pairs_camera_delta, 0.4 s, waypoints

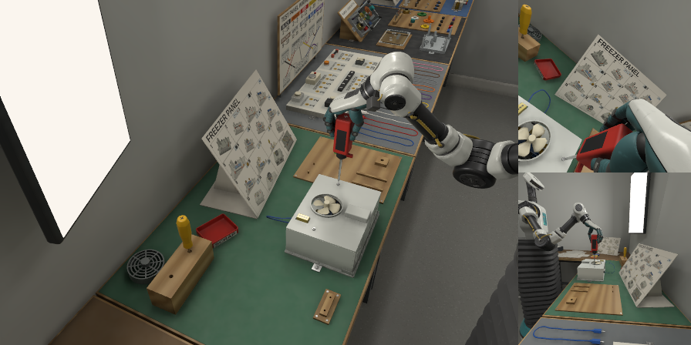R 217 -100 1120, 6 73 68, -89 -27 37, 35, tips 13 21 124, 18 71 126, 4 71 126, -12 71 122, -28 67 109. Base. Camera 927, -3 -76 -64

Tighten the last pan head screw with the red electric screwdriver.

position x=+0 y=+2 z=+1 rotation rx=+0.8 ry=+0.3 rz=-0.4 grip=-15 thumb thumb_x=+2 thumb_y=+47 thumb_z=-22 index index_x=+1 index_y=-30 index_z=-11 middle middle_x=+1 middle_y=-17 middle_z=-7 ring ring_x=+0 ring_y=-8 ring_z=-2 little little_x=+0 little_y=+0 little_z=+0 | base forward=+0 left=+0 turn_left=+0.0
